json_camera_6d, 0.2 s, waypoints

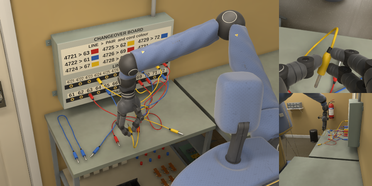R -41 166 1787, 4 86 51, -85 30 -43, 8, tips 0 -17 175, 15 17 177, -15 11 178. Base. Camera 1312, 3 -80 -60
{"arm": {"position": [-0.041, 0.166, 1.787], "rotation": [0.522, 0.415, -0.745, -0.852, 0.298, -0.430], "gripper": 0.008, "thumb": [0.000, -0.017, 0.175], "index": [0.015, 0.017, 0.177], "middle": [-0.015, 0.011, 0.178]}, "base": [0.000, 0.000, 0.000]}

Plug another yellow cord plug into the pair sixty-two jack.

{"arm": {"position": [-0.077, 0.191, 1.786], "rotation": [0.595, 0.373, -0.712, -0.801, 0.339, -0.492], "gripper": 0.000, "thumb": [0.000, -0.001, 0.168], "index": [0.015, 0.006, 0.173], "middle": [-0.015, -0.005, 0.171]}, "base": [0.000, 0.000, 0.000]}
